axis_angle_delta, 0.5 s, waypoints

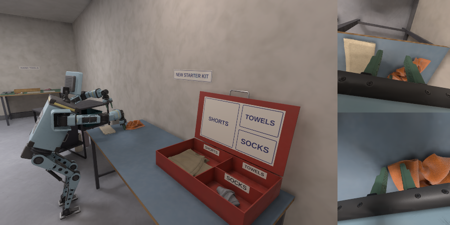R 686 -73 837, 25 -2 -97, 54 83 13, 28. L 607 214 1044, 21 -1 -98, 98 0 21, 48. Base. Camera -10 -1946 1561, 56 78 -26, 81 -58 1

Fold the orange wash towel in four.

right position: 0.4 0.6 -0.2; rotation: -0.04 1.00 -0.07 0.3; gripper: 1.6
left position: 0.0 0.0 0.0
base: 0.0 0.0 0.0
